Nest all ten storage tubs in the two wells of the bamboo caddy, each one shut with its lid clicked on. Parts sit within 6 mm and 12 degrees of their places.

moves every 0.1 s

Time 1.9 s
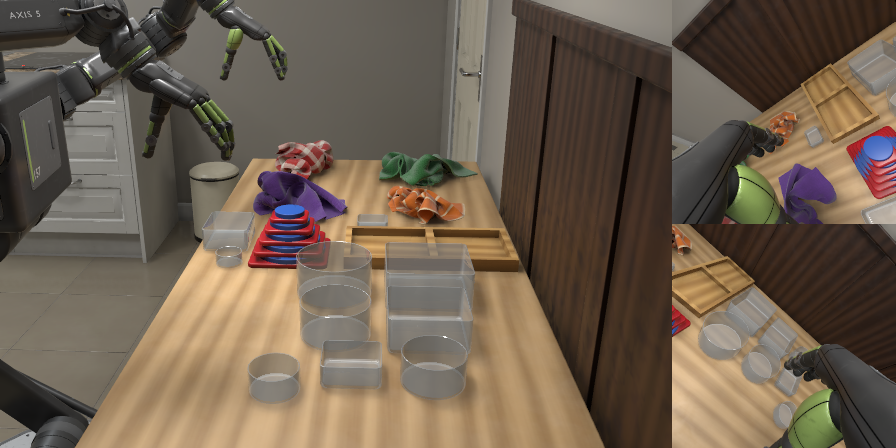C521 R445568506500600500600500504096t515488623i521606624m504606625r487607622l472604602e363523453 L458558616500600500400500496096t515512623i521394624m504394625r487393622l472396602e399544675

R499499500 L499499500
R499496500 L499497500
R499490501e500491500 L499490501e500491500
R499482501e500482500 L498482501e500483501
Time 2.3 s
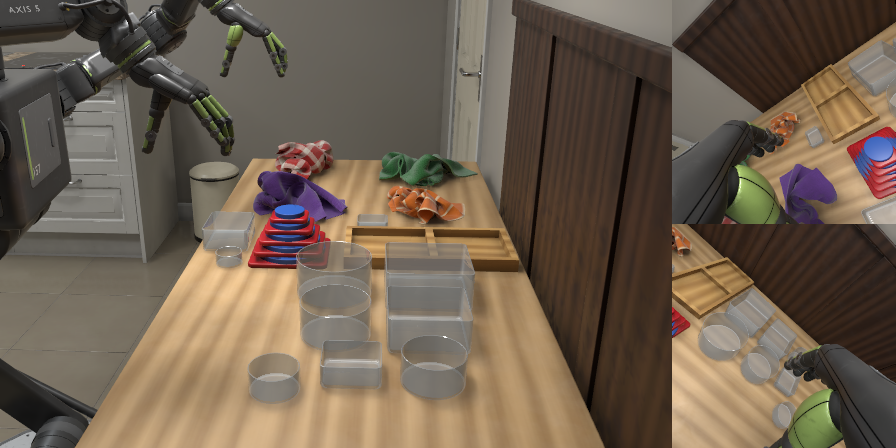C521 R445565506500600500600500504096t515488623i521606624m504606625r487607622l472604602e363522454 L458555616500600500400500496096t515512623i521394624m504394625r487393622l472396602e399543675

R499476501e500478500 L498476500e500477500
R498473500e499478501 L499473500e500477498
R498475500e499479501 L499475500e500478499
R498478500e500480500 L498478501e500480500
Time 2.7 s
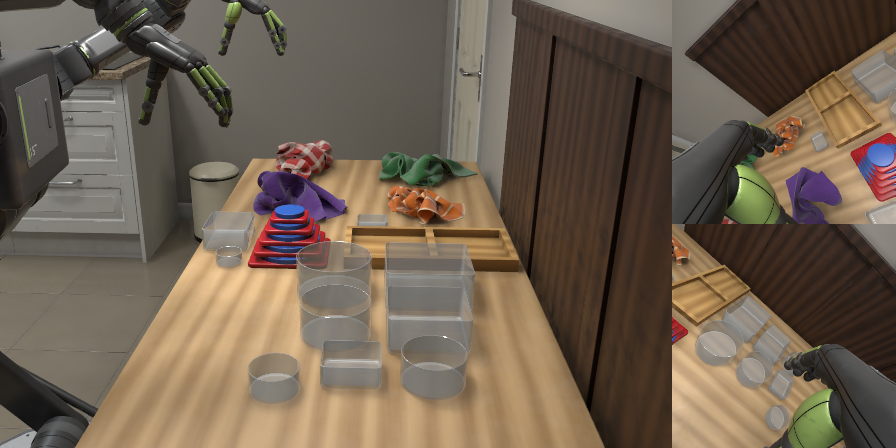C521 R445554506500600500600500504096t515488623i521606624m504606625r487607622l472604602e363512454 L458545616500600500400500496096t515512623i521394624m504394625r487393622l472396602e399533674

R499480500e500480500 L498480501e500481501
R499481501e501480500 L499481500e500481501
R499480501e501480500 L499481500e500480500
R499483500e501481499 L499484501e500482501
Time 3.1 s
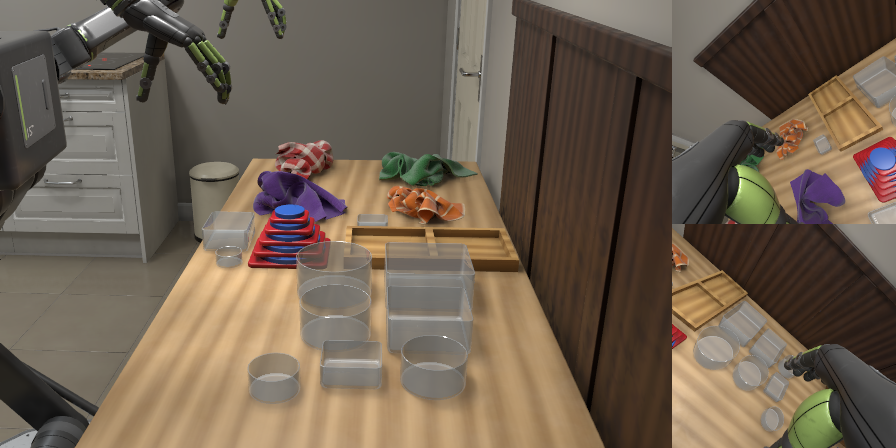C521 R445547506500600500600500504096t515488623i521606624m504606625r487607622l472604602e363503454 L458537616500600500400500496096t515512623i521394624m504394625r487393622l472396602e399524675

R498490500e501487499 L499490501e500488502
hold
hold
L498498500
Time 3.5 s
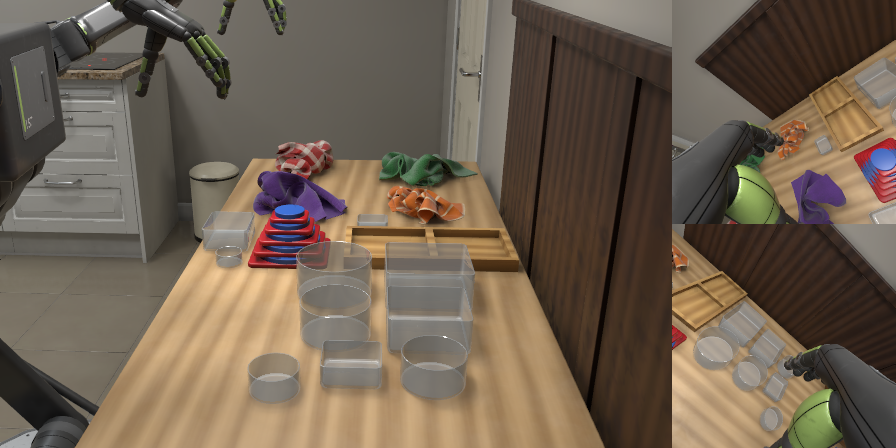C521 R445545506500600500600500504096t515488623i521606624m504606625r487607622l472604602e363500453 L458535616500600500400500496096t515512623i521394624m504394625r487393622l472396602e399521675

hold
hold
B500498505
B502491516
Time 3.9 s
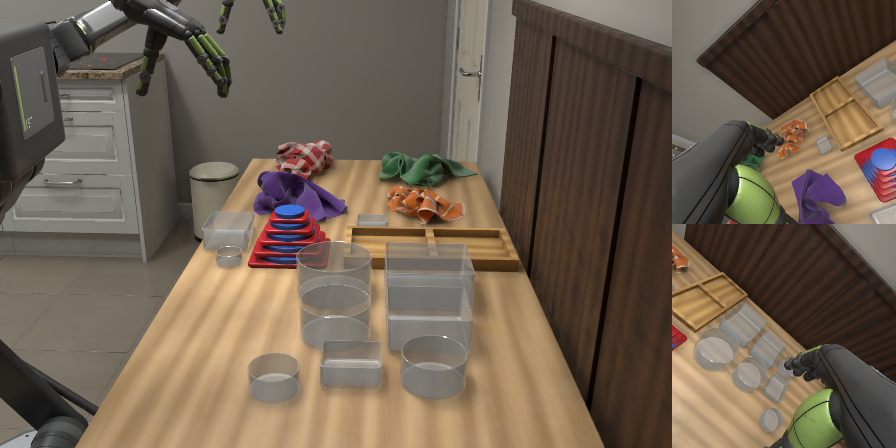C521 R445545506500600500600500505096t515488623i521606624m504606625r487607622l472604602e363500453 L458535616500600500400500496096t515512623i521394624m504394625r487393622l472396602e398521675

B504483532
B506475547
B508469559
B510465565
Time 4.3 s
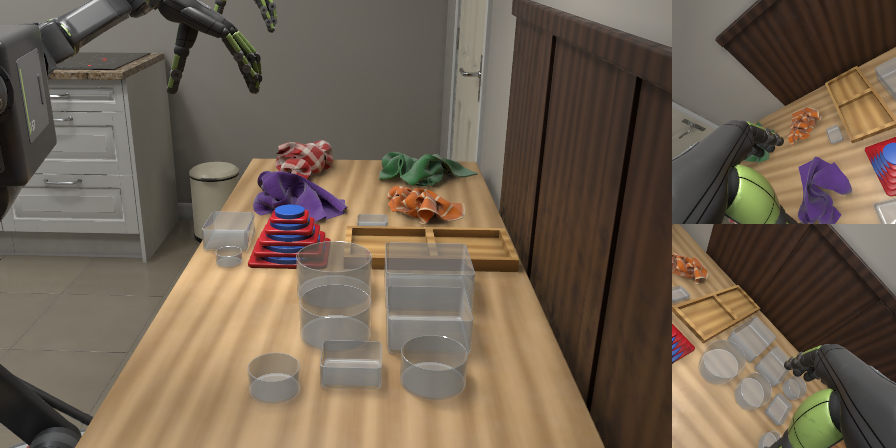C521 R457544512500600500598500520096t515488623i521606624m504606625r487607622l472604602e382500448 L452535623500600500402500480096t515512623i521394624m504394625r487393622l472396602e387521672

B510465568
B510465568
B509468563
B507473553
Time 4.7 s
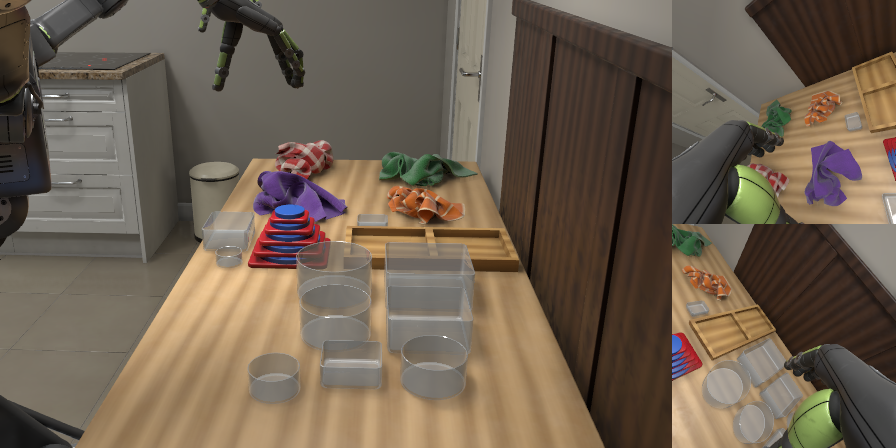C521 R471545521500600500593500537096t515488623i521606624m504606625r487607622l472604602e411500444 L446535629500600500407500463096t515512623i521394624m504394625r487393622l472396602e370521665

B505479541
B503486527
hold
hold
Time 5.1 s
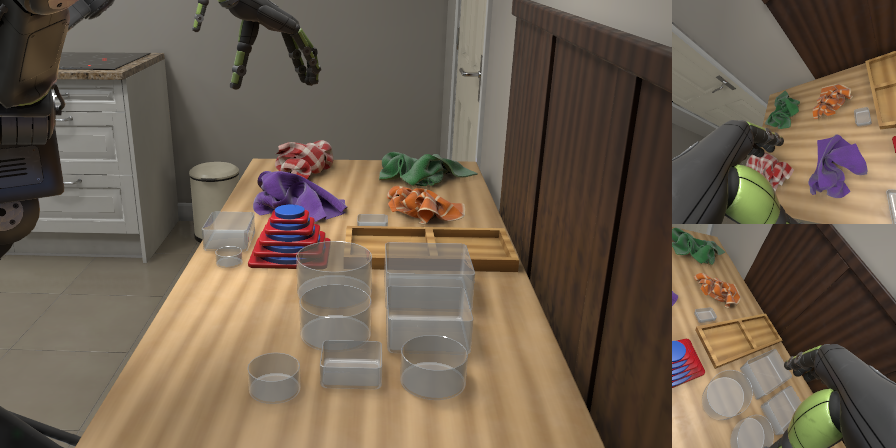C521 R476545526500600500589500545096t515488623i521606624m504606625r487607622l472604602e423500445 L442535631500600500411500455096t515512623i521394624m504394625r487393622l472396602e363521661

hold
R499499501
hold
hold
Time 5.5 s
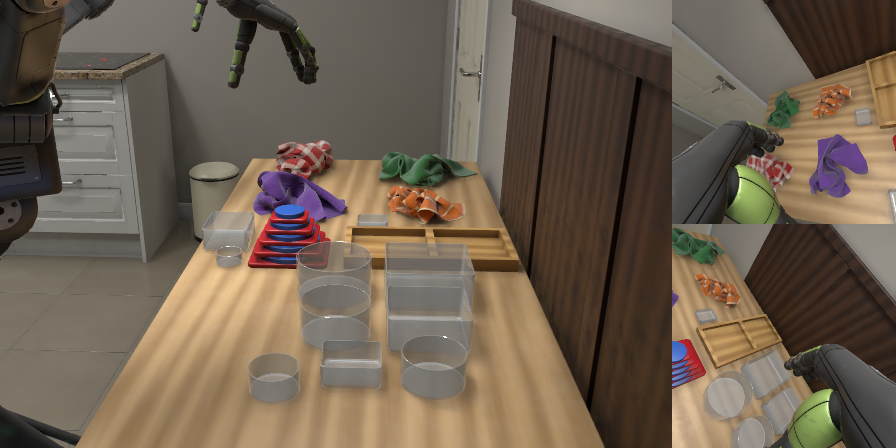C521 R476545527500600500589500545096t515488623i521606624m504606625r487607622l472604602e423500445 L442535632500600500411500455096t515512623i521394624m504394625r487393622l472396602e364521661

hold
hold
hold
hold
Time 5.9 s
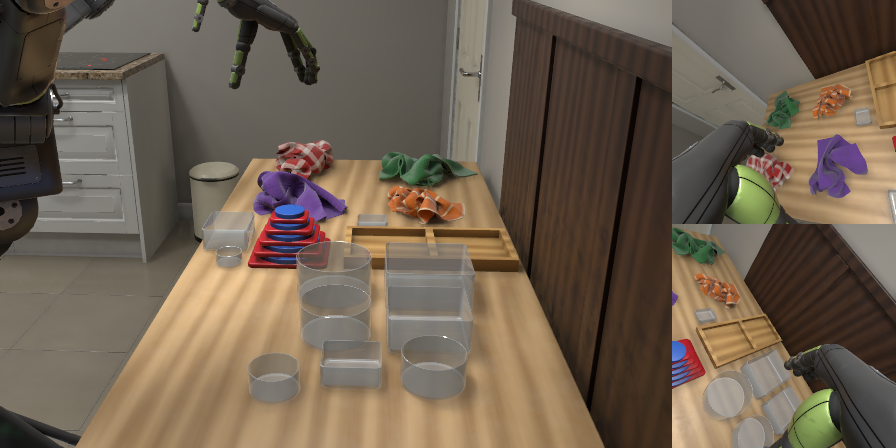C521 R476545526500600500589500545096t515488623i521606624m504606625r487607622l472604602e423500445 L442535632500600500411500455096t515512623i521394624m504394625r487393622l472396602e364521661

Rr500499500
Ri501500500m501500500r500480501l501492504
Ri502500500m502500500r501448487l503463506
Rr502437457l507439486
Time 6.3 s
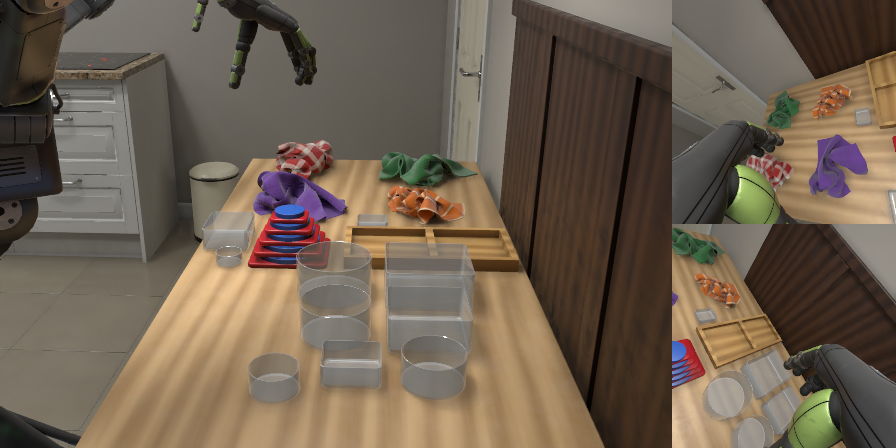C521 R476545526500600500589500545096t515488623i522605624m505606625r488569617l473581609e423500445 L442535632500600500411500455096t515512623i521394624m504394625r487393622l472396602e364521661

Ri502500500r502457447l507445457
Rr502484459l505472453
Rr501498486
Rr500500498l500501493
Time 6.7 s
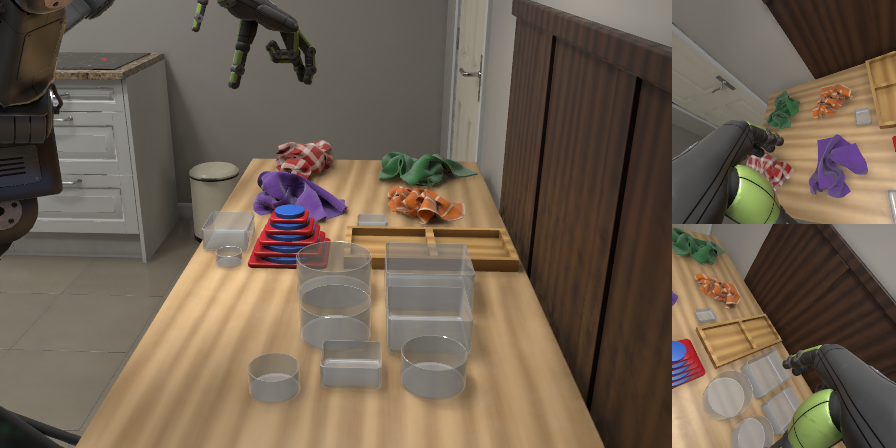C521 R476545526500600500589500545096t515488623i524605624m506606625r490539569l479539562e423500445 L442535632500600500411500455096t515512623i521394624m504394625r487393622l472396602e364521661

R500500500t500505501i500493501m500494500r500500497l500501497 Lt500495501i500505501m500506500r500506500l500504502
R505502500t500512501i500485501m500488500 L497499501t500489501i500512501m500512500r500512500l500509505
R511505499t500512501i500486501m500488500 L495499503t500488501i500514501m500512500r500512500l500508504
R519509499t500513500i500489500m500488500 L494499504t500487500i500512500m500512500r500512500l500506503
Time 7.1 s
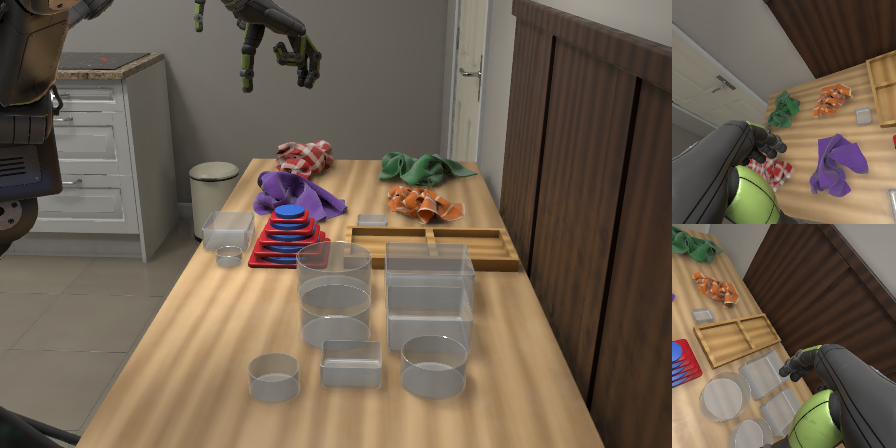C521 R480546526500600500589500545078t515499624i524591626m506595625r490540566l479539560e424500445 L441535633500600500411500455079t515501624i521408626m504405625r488405622l472404606e363521662

R525514499500499500500t500512500i500489500m500488500 L494499504t500488500i500511500m500512500r500512500l501508503
R531518498t500513500i500489500m500488500 L494499504t500496500i500499500m500503500r500507500
R535520497t500513500i500489500m501488500 L492499505t500490500i500505500m500503500r500507500l500509502
R535522497t500511500i500488500m501488500 L490499506t500495500i500504500m500505500
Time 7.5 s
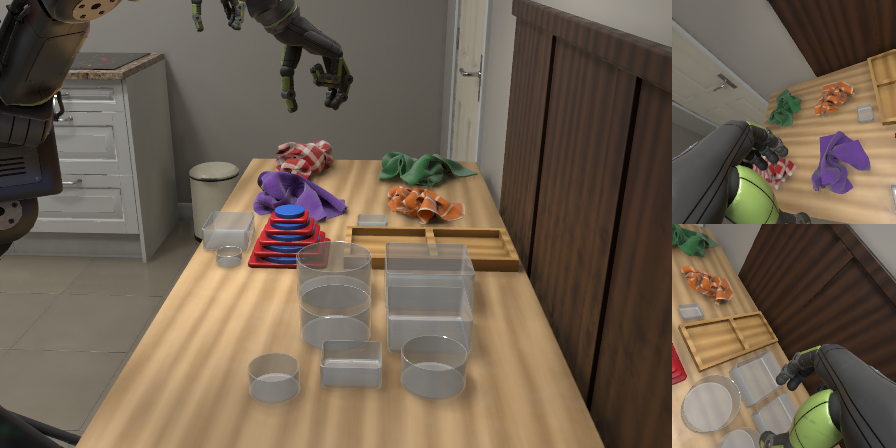C521 R495555525500600499589500546049t515514624i524578626m506580625r490540566l479539560e431503448 L438535635500600500411500455062t515490624i521414626m504413625r488415622l472413609e360522663

R534524496501499500500t500510500i500488500m500488500 L488499508t500496500i500504500m500505500l500504500
R532525495t500509500i500487500m500488500 L486499510t500499500m500501500
R531527494500499499500t500509500i500494500m500488500 L483499512t500487499i500506500m500502500
R529530492500499499500t500510500i500493500m500495500 L481499514t499500500i500502500
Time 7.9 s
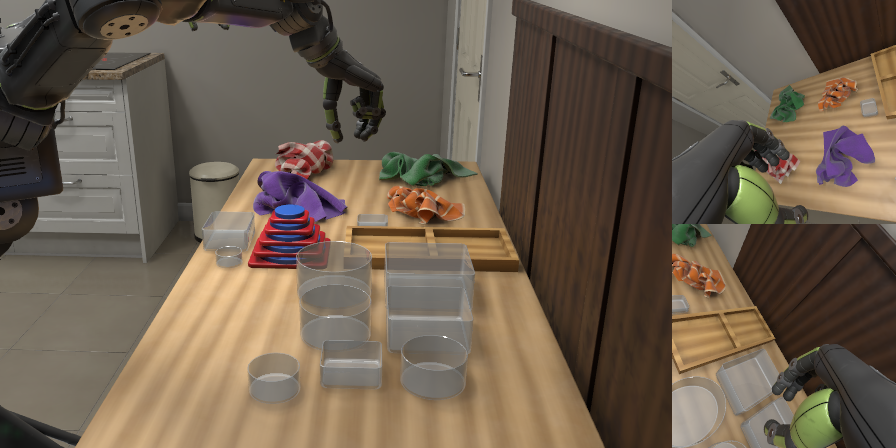C521 R509567523500600500588500548025t515525624i524565626m507565626r490540566l479539560e439508452 L432535640500600500411500455050t515483624i521419626m504417625r488417622l473416609e355524665

R526531491t500505500m500495500 L480499515t500494500i500504500m500504500
R522534489500499499500t500504500m500497500 L479499516t500507500i500498500m500501500
R517536488500498499500t500501499i500498499m500498499 L479499516
R509538486t500508498i499496498m500495498r500501498l500500498 L479499516m500499500
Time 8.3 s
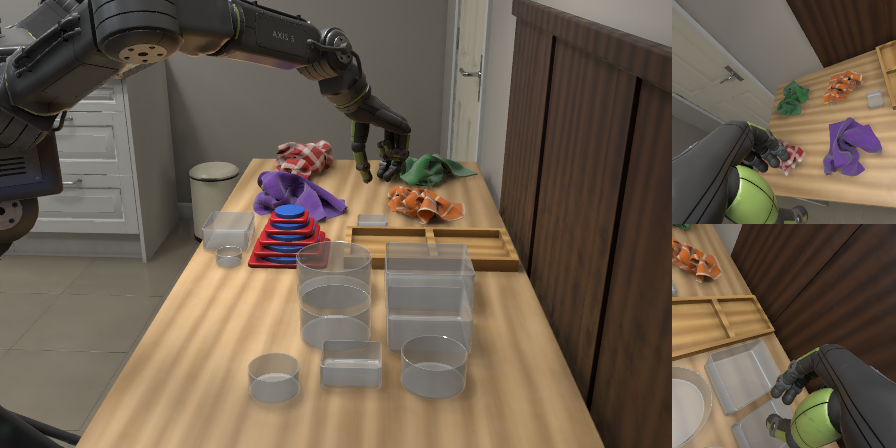C521 R519583518500600499587500549015t515531624i524560625m506562625r490540566l479539560e444515453 L424535647500600500411500455053t515487624i521418626m504419625r488417622l473416609e346527668

R502538484501499500500t500502500i500501500m500499500r500501500l500499500 L478500515
R494538482m500500501 L478500516
R487536482500499499500i500502501r500500501 L479499516
R480534482500499499500 L479499516e479505501
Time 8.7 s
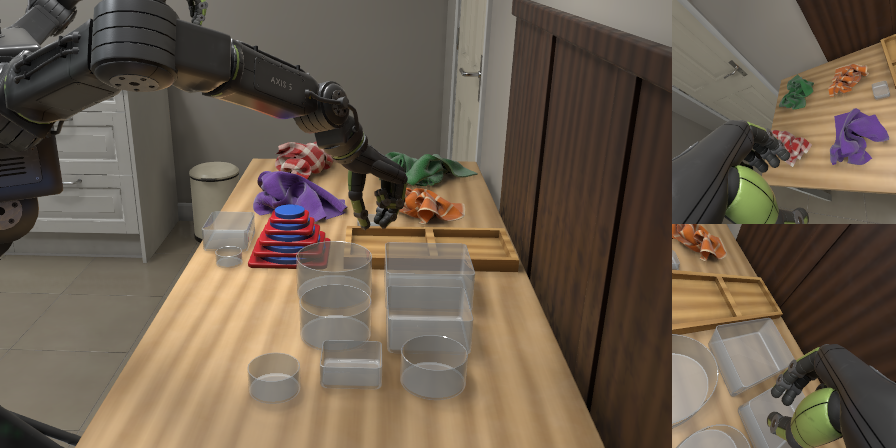C521 R516600510501600500586500551014t515532624i524561626m506561625r490540566l478538560e445523448 L415535654500600500411500455055t515488624i521418626m504418625r488417622l473416609e337531670

R476531483500499499500 L479499516
R473528483500499500500 L479498515
R471527483500499500500 L480499515
R469525483 L482500514
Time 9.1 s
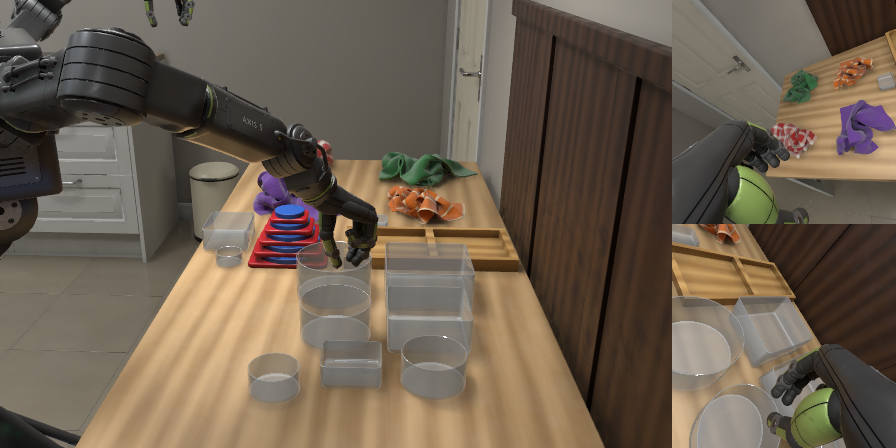C521 R504614502501600500585499552014t515532624i523561626m506561626r490540566l478538560e439530439 L406535661500600500411500455055t515488624i521418626m504418625r488417622l473416609e328534670

R468523484500499500500 L484500512
R471519486 L487499509
R476514488500499499500 L489499507
R481510491e468564480 L492499506
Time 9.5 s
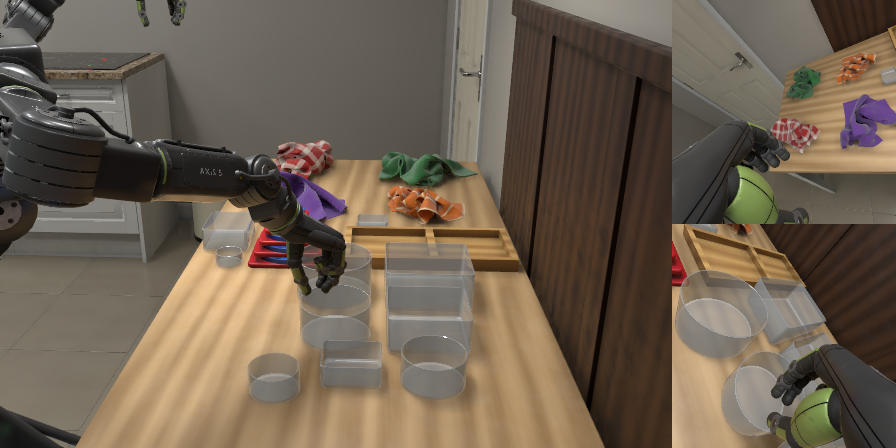C521 R492622497501600500585499553014t515532624i523561626m506561626r490540566l478538560e427549427 L401535665500600500411500455055t515488624i521418626m504418625r488417622l473416609e324536669

R485508494 L493499505
R491505494
R496501498
hold
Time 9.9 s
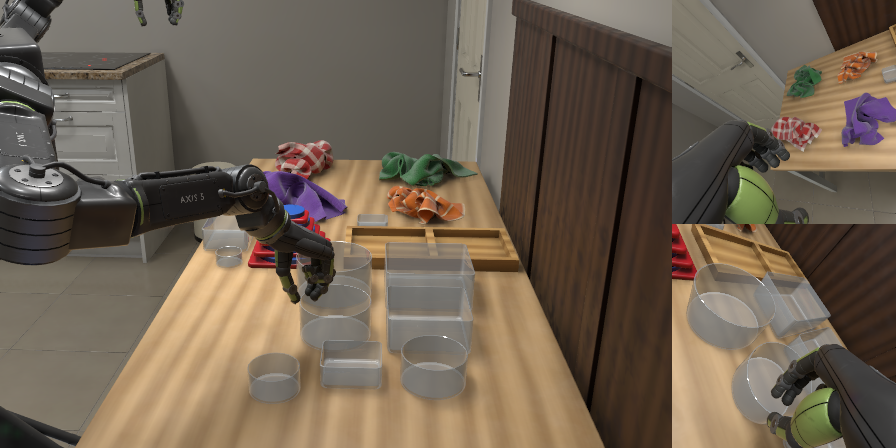C521 R488624496501600500584499553014t515532624i523561626m506561626r490540566l478538560e420563424 L400535666500600500411500455055t515488624i521418626m504418625r488417622l473416609e322537669

hold
L499499500
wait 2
R499498499 L498498500
hold
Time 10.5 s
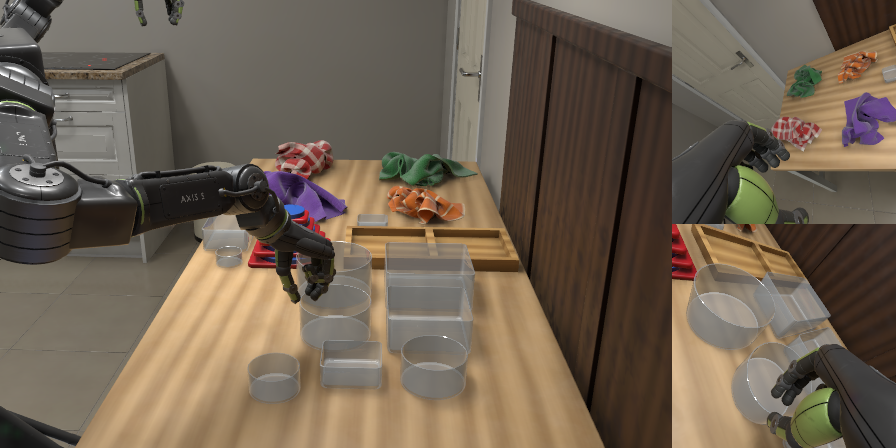C521 R488624495501600500585499553014t515532624i523561626m506561626r490540566l478538560e420563424 L400535667500600500411500455055t515488624i521418626m504418625r488417622l473416609e322536669

hold
hold
R500507502
R501514503500499501500
